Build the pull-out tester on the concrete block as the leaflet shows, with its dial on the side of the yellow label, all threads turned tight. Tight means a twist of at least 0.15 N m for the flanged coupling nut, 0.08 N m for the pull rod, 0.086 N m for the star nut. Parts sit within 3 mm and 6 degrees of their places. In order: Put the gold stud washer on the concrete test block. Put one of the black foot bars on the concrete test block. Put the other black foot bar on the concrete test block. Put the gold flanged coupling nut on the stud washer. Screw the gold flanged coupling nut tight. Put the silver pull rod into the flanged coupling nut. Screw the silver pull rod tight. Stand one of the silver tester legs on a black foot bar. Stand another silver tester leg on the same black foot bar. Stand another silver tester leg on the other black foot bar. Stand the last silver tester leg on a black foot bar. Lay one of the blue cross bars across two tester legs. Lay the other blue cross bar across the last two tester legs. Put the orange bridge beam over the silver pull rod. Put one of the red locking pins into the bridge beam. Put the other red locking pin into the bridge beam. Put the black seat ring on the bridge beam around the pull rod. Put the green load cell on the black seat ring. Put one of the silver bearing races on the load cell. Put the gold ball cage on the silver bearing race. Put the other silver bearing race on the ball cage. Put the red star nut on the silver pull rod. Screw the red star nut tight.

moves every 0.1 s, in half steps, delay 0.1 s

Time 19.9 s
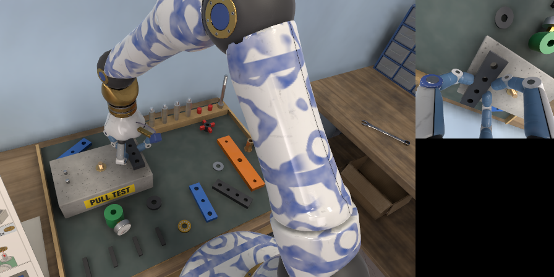C546 R466643367500600500413500451028t500472633i513513630m486513630e515530326

R497508496499500502500
R499510497i497492495m504492495
R501510498
R501510498
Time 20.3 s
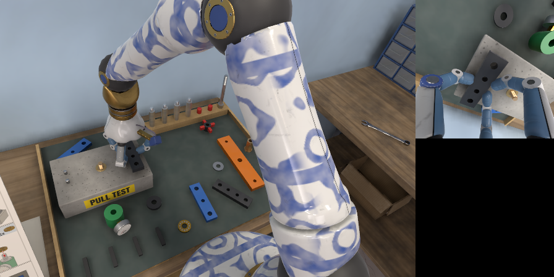C546 R465646366498600499413498451027t500472633i513513629m487513629e515532328

R500496500
Ri497491496m503492496
hold
hold
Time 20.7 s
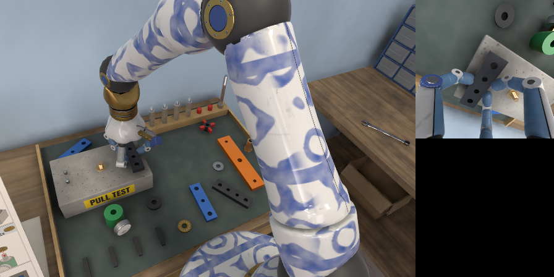C546 R465646366498600499413498451027t500472633i513513629m487513629e515531328

hold
hold
Rt500513493i498491496m502491497
R498496499
R498494499
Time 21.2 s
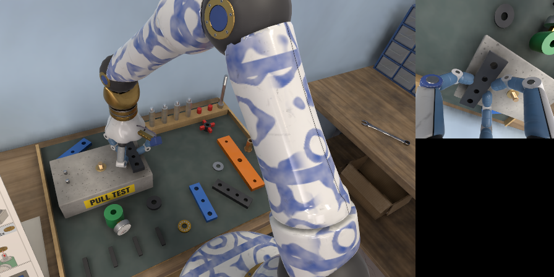C546 R465646366498600499413498451027t500472633i513513629m487513629e515531328

R500494500499500497500
R503498499498500495500
R503504499498500495500
R500508500
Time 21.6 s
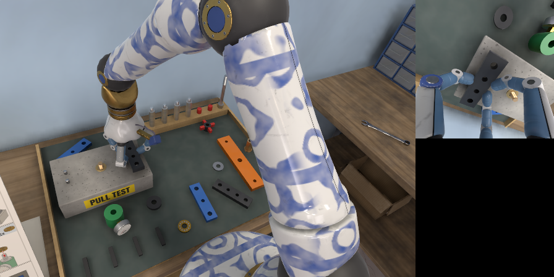C546 R465646366501600498413500451027t500472633i513513629m487513629e514532328

R500510500i499490496
R500512500
R500510500
R500508500m501490497
